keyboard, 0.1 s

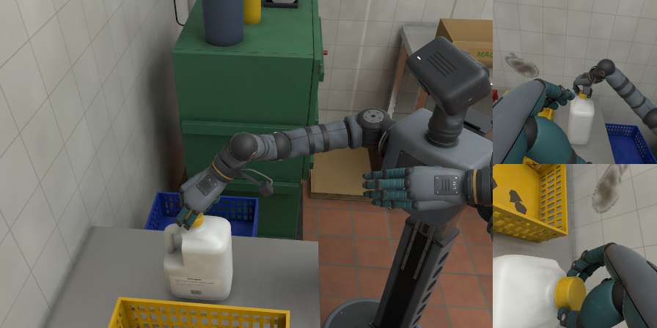R -128 806 754, -30 91 27, -66 0 -75, 40, tips 16 21 124, 24 75 126, 6 76 125, -10 40 60, -21 40 54. L 282 601 654, -35 66 66, 94 26 24, 96, tips 15 12 123, 21 -106 124, 4 -106 125, -13 -107 122, -28 -104 102. Camera 1073, 0 65 76, 100 1 0

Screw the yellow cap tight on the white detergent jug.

R> e7 x14 ring 0 1 -1
